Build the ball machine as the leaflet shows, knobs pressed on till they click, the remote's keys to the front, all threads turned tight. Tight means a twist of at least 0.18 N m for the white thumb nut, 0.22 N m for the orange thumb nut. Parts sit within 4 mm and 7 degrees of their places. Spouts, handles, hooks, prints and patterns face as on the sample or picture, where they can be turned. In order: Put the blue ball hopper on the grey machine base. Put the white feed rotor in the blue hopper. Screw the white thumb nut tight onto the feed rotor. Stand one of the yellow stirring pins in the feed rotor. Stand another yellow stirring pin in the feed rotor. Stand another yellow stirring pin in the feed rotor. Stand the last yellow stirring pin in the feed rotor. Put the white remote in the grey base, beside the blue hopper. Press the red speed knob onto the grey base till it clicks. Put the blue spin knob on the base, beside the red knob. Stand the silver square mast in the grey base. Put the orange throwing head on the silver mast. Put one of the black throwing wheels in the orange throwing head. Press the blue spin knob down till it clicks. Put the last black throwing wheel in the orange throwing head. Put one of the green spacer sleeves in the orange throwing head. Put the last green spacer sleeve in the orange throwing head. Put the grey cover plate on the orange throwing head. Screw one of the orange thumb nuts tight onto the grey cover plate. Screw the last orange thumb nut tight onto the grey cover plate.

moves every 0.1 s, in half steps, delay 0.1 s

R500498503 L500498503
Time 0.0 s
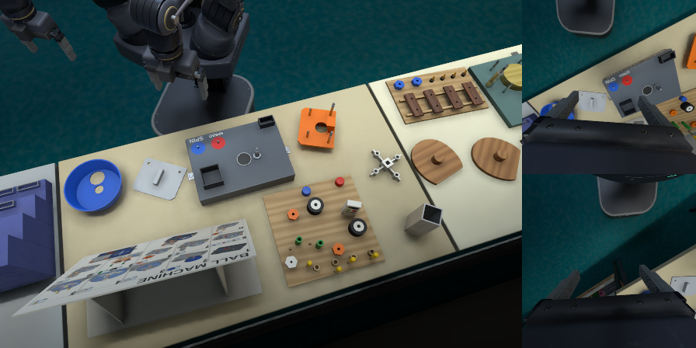C565 R358682425500600500597500474110e348613502 L454673384500600500597500474110e490615454

R500494503 L500494503
R502486501e501486498 L499486502e498486499
R502472501e500470497 L499472502e498470499
R500460503e498460499 L502460501e501460498
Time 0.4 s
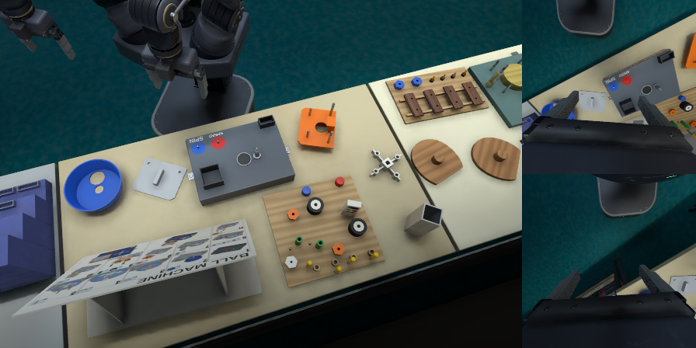C565 R358678425500600500597500474110e348610502 L454668384500600500597500474110e490612454

R499450502e500458500 L502450501e501458498
R499446502e500458500 L500446503e498458499
R500454503e500460500 L500454503e498458499
R500456503e500458500 L500454503e498458499
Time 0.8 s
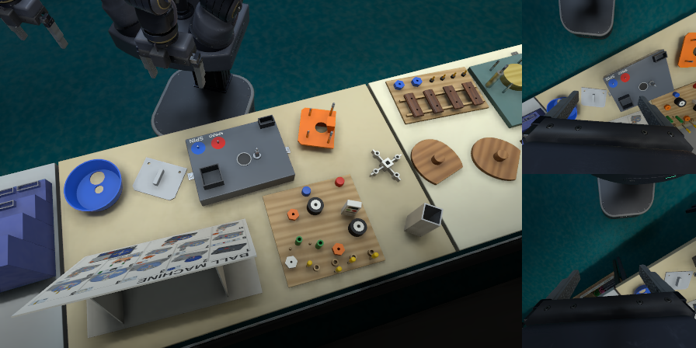C565 R358668425500600500597500474110e348601503 L454659384500600500597500474110e490603454

R502456501e501458498 L500456503e498458499
R502456501e501458498 L499456502e498458499
R500458503e500458497 L502460501e500460497
R499462502e500460497 L502460501e501460498
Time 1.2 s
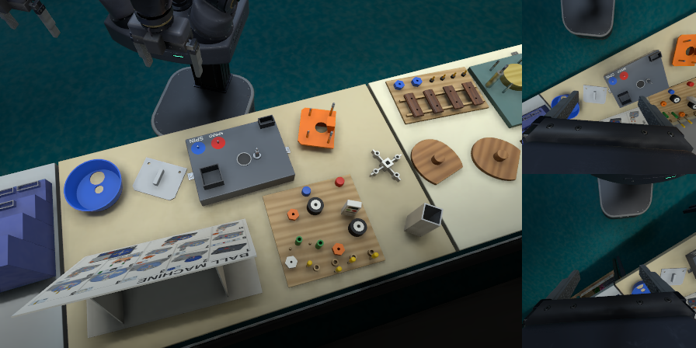C565 R358659425500600500597500474110e348592503 L454650384500600500597500474110e490594454

R499460502e500458497 L500460503e500458500
R500458503e501458498 L500456503e498458499
R502456501e500458500 L500456503e498458499
R502462501e500458497 L500464503e501458498
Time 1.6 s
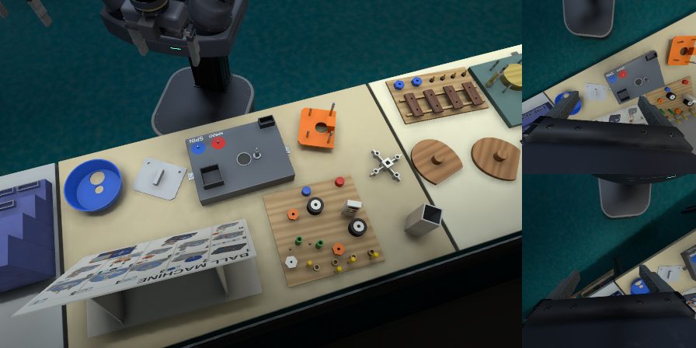C565 R358650425500600500597500474110e348583502 L454641384500600500597500474110e490585454

R500476503e500464497 L499476502e501464498
R500488503e498480499 Le500480497
L500496503
hold
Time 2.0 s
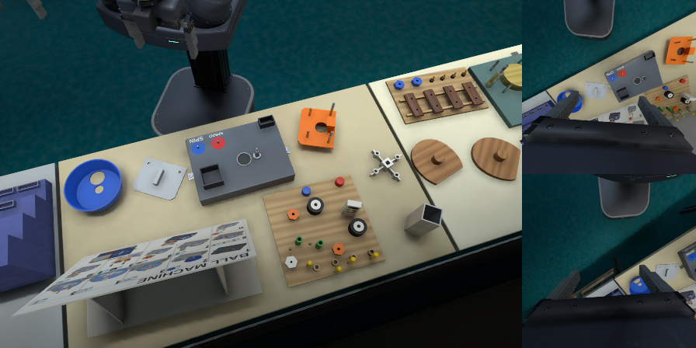C565 R358647425500600500597500474110e348578502 L454638384500600500597500474110e490580454

hold
hold
hold
B503504504
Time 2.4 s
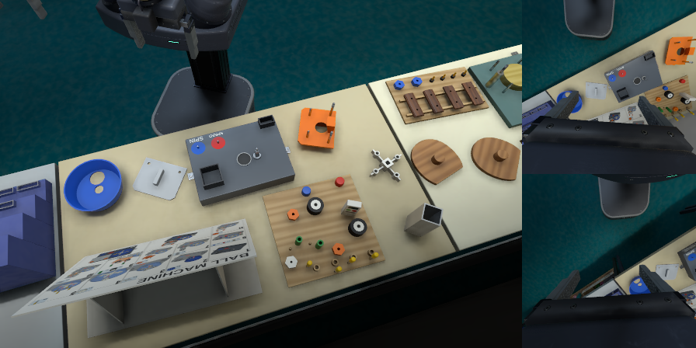C565 R358647425500600500597500474110e348578502 L454638384500600500597500474110e490580454

B509510512
B516519521
B523526529
B529534536
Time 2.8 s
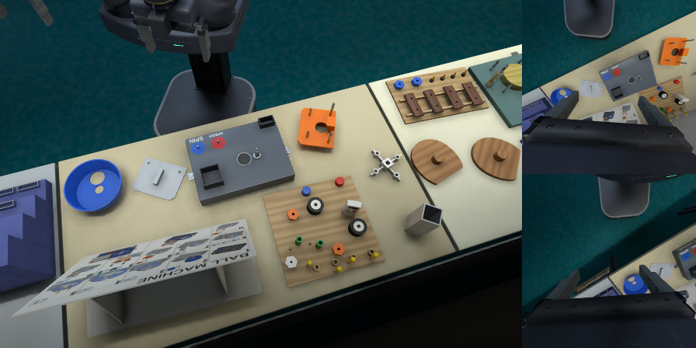C565 R371647411500600500598500481110e354578489 L470638377500600500598500481110e498580450

B533539543
L502498501 B537545549
B540549553
B542552556
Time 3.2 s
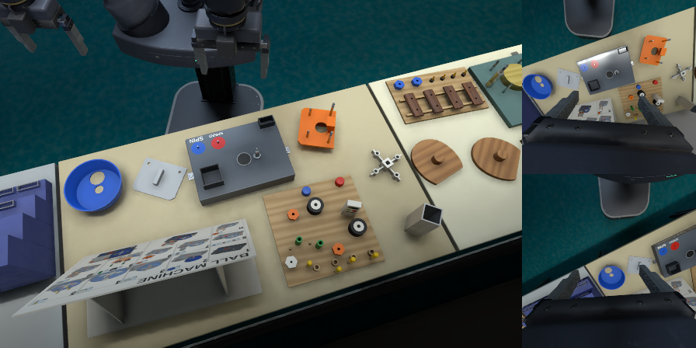C565 R397647386500600500600500493110e372578460 L499638365500600500600500494110e521580440

B543553558
B543554558
B542552556
B538547551
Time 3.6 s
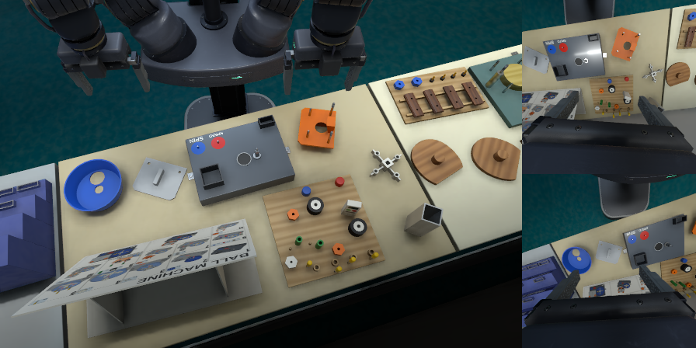C565 R438647360500600500599500510110e400578428 L542638356500600500599500510110e549580434

B536544549
B531537541
B527532535
B521525527
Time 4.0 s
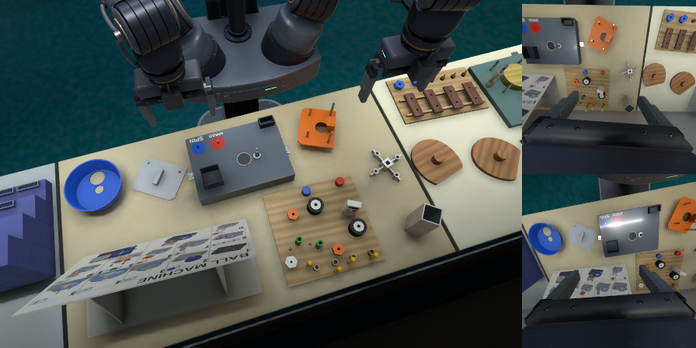C565 R470647345500600500597500523110e424578408 L574638355500600500597500523110e571580433

B514517518
B507508509
hold
hold
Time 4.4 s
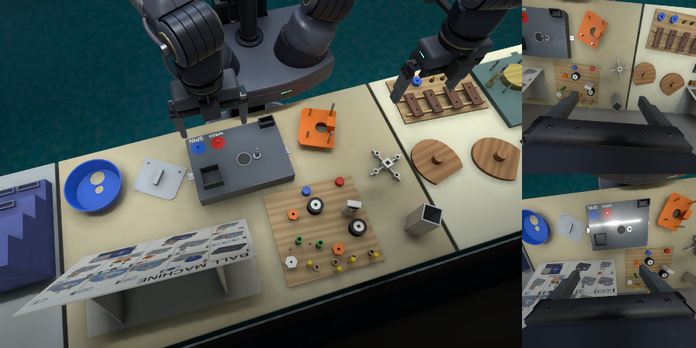C565 R479647342500600500596500527110e431578403 L582638355500600500596500527110e577580433

hold
hold
hold
hold
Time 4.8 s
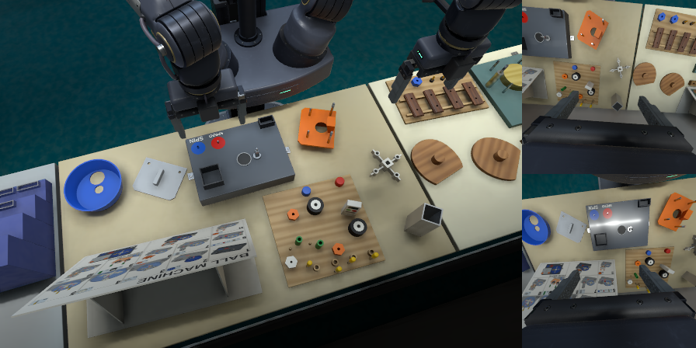C565 R479647341500600500596500527110e431578403 L582638355500600500596500527110e577580433

hold
R492522501500502500460
R483548500499504502460
R462568497499510504460
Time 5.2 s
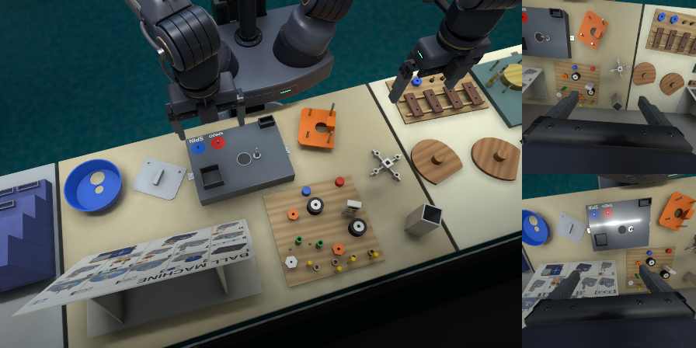C565 R477652341499600500597501525109e431578402 L582638355500600500596500527110e577580433

R441574496498516506460
R425572494497520508460
R418566494498520509460
R415562494498522509470
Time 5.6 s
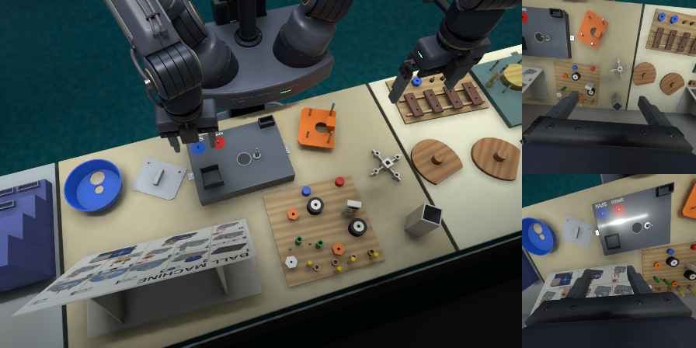C565 R462668340494600500599506512051e429579402 L582638355500600500596500527110e577580433

R413558493498522509500
R412556495500522510500
R409554495500524510500
R410552493499524512500
